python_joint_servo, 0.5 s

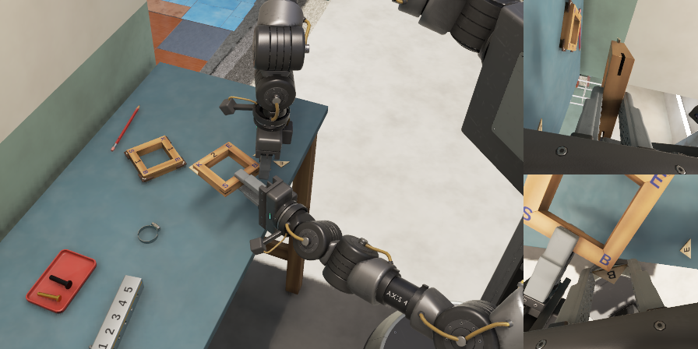R joints 108 46 -120 119 -70 -1 4, 470 -330 135, 8 -3 -100, -41 -91 0, 38. L joints 42 -11 -75 64 2 1 -52, 524 -317 124, 36 -93 -1, 0 -1 100, 19. Torso joints 760. Camera 814 457 1014, -27 -63 -73, -92 39 1
right.servo_j([1.887, 0.808, -2.086, 2.076, -1.222, -0.025, 0.070])
right.gripper.move(0.038)
left.servo_j([0.739, -0.191, -1.309, 1.121, 0.029, 0.017, -0.910])
left.gripper.move(0.019)
torso.move(0.760)

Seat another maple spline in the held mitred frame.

right.servo_j([1.879, 0.805, -2.082, 2.014, -1.221, 0.046, 0.024])
right.gripper.move(0.029)
left.servo_j([0.736, -0.190, -1.309, 1.125, 0.033, 0.016, -0.912])
left.gripper.move(0.000)
